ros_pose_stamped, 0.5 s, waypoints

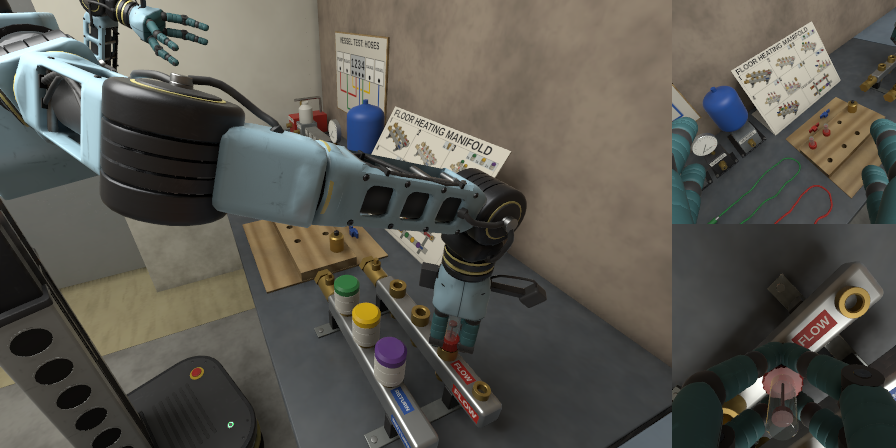R 357 -636 103, 0 1 -100, -90 -43 0, 0, tips 19 -6 131, 19 4 130, -19 7 131, -19 -2 129. L 398 154 449, 54 -72 -44, -84 -49 -24, 112, tips 19 66 131, 19 -66 131, -19 -66 131, -19 66 131. Base. Camera 24 -773 514, 56 63 -54, 73 -68 -4
right_pose: {position: {x: 0.3570, y: -0.6360, z: 0.1028}, orientation: {x: -0.846, y: 0.533, z: 0.002, w: 0.003}}
right_gripper: {position: 0.0000}
right_thumb: {thumb_x: 0.0190, thumb_y: -0.0058, thumb_z: 0.1307}
right_index: {index_x: 0.0186, index_y: 0.0035, index_z: 0.1301}
right_middle: {middle_x: -0.0186, middle_y: 0.0070, middle_z: 0.1306}
right_ring: {ring_x: -0.0186, ring_y: -0.0023, ring_z: 0.1293}
left_pose: {position: {x: 0.3980, y: 0.1540, z: 0.4491}, orientation: {x: 0.702, y: -0.475, z: 0.503, w: 0.171}}
left_gripper: {position: 0.1117}
left_thumb: {thumb_x: 0.0186, thumb_y: 0.0661, thumb_z: 0.1310}
left_index: {index_x: 0.0186, index_y: -0.0662, index_z: 0.1310}
left_middle: {middle_x: -0.0186, middle_y: -0.0662, middle_z: 0.1310}
left_ring: {ring_x: -0.0186, ring_y: 0.0661, ring_z: 0.1310}
base: {forward: 0.0000, left: 0.0000, turn_left: 0.000}

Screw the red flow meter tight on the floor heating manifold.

right_pose: {position: {x: 0.3573, y: -0.6357, z: 0.1298}, orientation: {x: -0.844, y: 0.537, z: 0.003, w: 0.003}}
right_gripper: {position: 0.0240}
right_thumb: {thumb_x: 0.0183, thumb_y: -0.0183, thumb_z: 0.1307}
right_index: {index_x: 0.0186, index_y: 0.0225, index_z: 0.1313}
right_middle: {middle_x: -0.0186, middle_y: 0.0184, middle_z: 0.1306}
right_ring: {ring_x: -0.0186, ring_y: -0.0225, ring_z: 0.1313}
left_pose: {position: {x: 0.3981, y: 0.1544, z: 0.4489}, orientation: {x: 0.702, y: -0.475, z: 0.503, w: 0.171}}
